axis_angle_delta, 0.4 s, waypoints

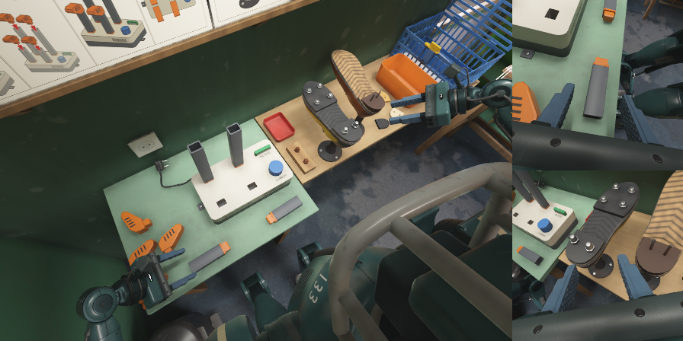R 384 -410 247, 54 56 -62, 71 -70 -1, 52. L 296 284 95, 7 -75 -65, -100 -8 -1, 60. Base. Camera 169 149 797, 37 -21 -90, -45 -89 2

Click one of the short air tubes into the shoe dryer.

right position: 0.0 0.0 -0.1
left position: -0.3 -3.7 -7.7; rotation: -0.83 0.40 0.39 1.0
base: 0.0 0.0 0.0
